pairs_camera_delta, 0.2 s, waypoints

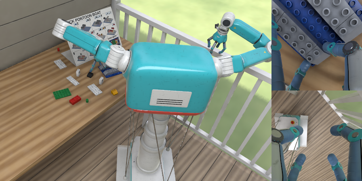R 488 -257 1605, -11 63 77, 76 55 -34, 62, tips 0 -38 123, 38 0 123, 0 37 123, -38 0 123. L -226 -164 1762, 6 65 76, 52 63 -58, 33, tips 0 22 122, 82 0 119, 0 -25 122, -87 0 116. Base. Camera 1134, 10 -72 -68

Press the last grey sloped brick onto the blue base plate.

R: position x=+0 y=+0 z=+0 grip=-1 thumb thumb_x=+0 thumb_y=+0 thumb_z=+0 index index_x=+0 index_y=+0 index_z=+0 middle middle_x=+0 middle_y=+0 middle_z=+0 ring ring_x=+0 ring_y=+0 ring_z=+0 | L: position x=+3 y=-14 z=-11 rotation rx=-0.9 ry=-0.9 rz=+0.8 grip=-3 thumb thumb_x=+0 thumb_y=-1 thumb_z=+1 index index_x=+14 index_y=+0 index_z=-11 middle middle_x=+0 middle_y=+2 middle_z=+1 ring ring_x=-10 ring_y=+0 ring_z=-8 | base forward=+0 left=+0 turn_left=+0.0
